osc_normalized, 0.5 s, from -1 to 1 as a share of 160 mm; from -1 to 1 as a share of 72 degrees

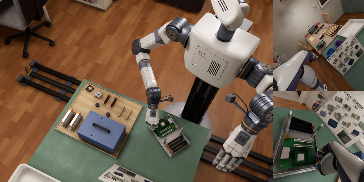R 367 -106 36, -1 0 -100, 80 61 -1, 6, tips 15 36 124, 24 57 126, 6 57 125, -10 40 59, -21 41 53. L 523 258 602, 0 0 -100, -100 0 0, 96, tips 15 12 123, 21 -106 124, 4 -106 125, -13 -107 122, -28 -104 102. Base. Camera 954 171 1487, -42 -30 -86, -62 79 3

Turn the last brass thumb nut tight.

[-0.001, 0.000, 0.003, -0.004, -0.003, -0.479, 1.00, -0.008, -0.039, 0.018, 0.005, 0.019, 0.007, 0.002, 0.018, 0.012, -0.003, 0.006, -0.007, -0.002, 0.007, -0.008, 0.000, 0.000, 0.000, 0.000, 0.000, 0.000, -1.00, 0.000, 0.000, 0.000, 0.000, 0.000, 0.000, 0.000, 0.000, 0.000, 0.000, 0.000, 0.000, 0.000, 0.000, 0.000, 0.000, 0.000, 0.000]
